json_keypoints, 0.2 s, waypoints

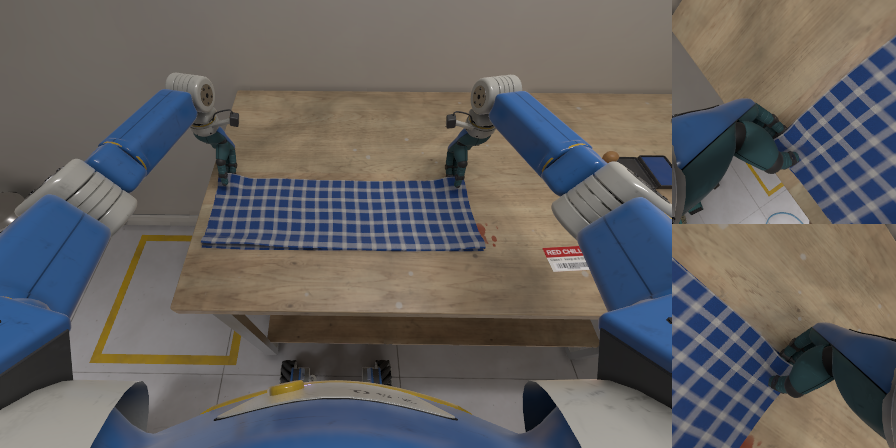R 620 -307 910, -64 0 -77, 77 0 -64, 16, tips 15 31 124, 21 62 125, 4 62 125. L 627 281 909, -64 0 -77, -77 0 64, 16, tips 15 -31 124, 21 -62 125, 4 -63 125. Base. Head 0 58. Camera 124 0 1498, 53 0 -85, 0 -100 0
{"right": {"points": [695.8, -307.8, 1002.3, 605.5, -307.3, 921.1, 633.6, -307.3, 898.0], "thumb": [15.5, 31.0, 124.3], "index": [21.3, 62.3, 125.3], "middle": [4.4, 62.4, 125.0]}, "left": {"points": [703.4, 280.2, 1001.6, 613.1, 280.7, 920.5, 641.1, 280.7, 897.4], "thumb": [15.0, -31.3, 124.2], "index": [21.2, -62.3, 125.3], "middle": [4.0, -62.9, 125.1]}, "base": [0.0, 0.0, 0.000], "head": [-0.001, 1.012]}

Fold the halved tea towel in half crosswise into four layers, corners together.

{"right": {"points": [701.8, -308.1, 1010.1, 615.0, -307.6, 925.2, 644.2, -307.7, 903.3], "thumb": [15.7, 30.5, 124.6], "index": [21.3, 62.1, 125.2], "middle": [4.5, 62.7, 125.0]}, "left": {"points": [708.9, 280.1, 1009.6, 622.0, 280.6, 924.8, 651.2, 280.6, 902.8], "thumb": [15.5, -30.6, 124.0], "index": [21.2, -62.2, 125.3], "middle": [4.0, -63.0, 125.1]}, "base": [0.0, -0.1, 0.000], "head": [-0.002, 1.011]}
